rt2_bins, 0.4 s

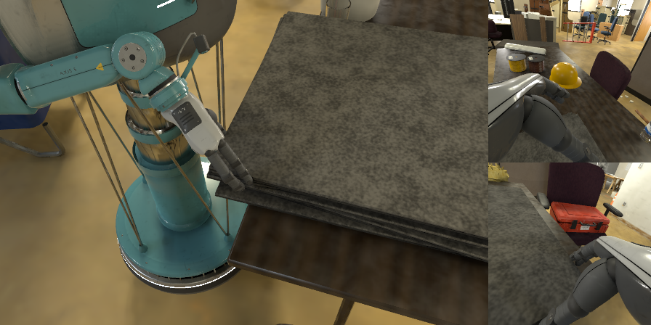R 312 61 80, 6 44 -90, 99 -12 0, 96, tips 15 -13 123, 21 105 124, 4 106 125. L 345 442 410, 59 41 -70, 60 -80 5, 96, tips 15 12 123, 21 -106 124, 4 -106 125. Camera 736 -98 618, -58 25 -78, 45 89 -5

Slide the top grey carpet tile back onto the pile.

0 129 123 130 128 128 128 3 127 129 128 128 128 128 128 128 128 128 128 128 128 128 128 0 128 128 128 128 128 128 128 128 128
